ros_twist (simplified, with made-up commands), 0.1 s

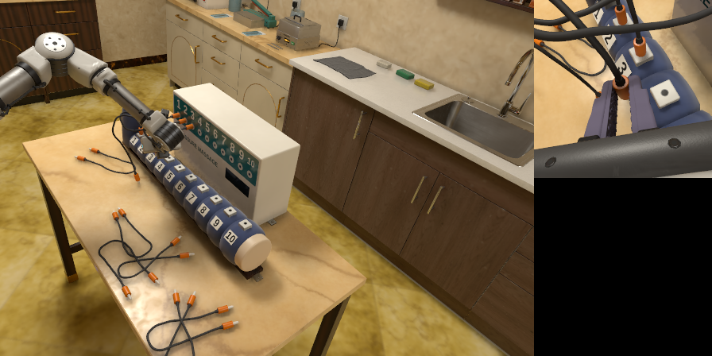R 765 29 968, 18 74 -65, 97 -25 -1, 14. Base. Camera 281 -960 1687, 58 56 -59, 75 -64 13

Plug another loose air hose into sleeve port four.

twist: {linear: {x: 0.000, y: 0.000, z: 0.000}, angular: {x: 0.00, y: 0.00, z: 0.00}}
gripper: {position: 0.000}
cmd_vel: {linear: {x: 0.000, y: 0.000}, angular: {z: 0.00}}
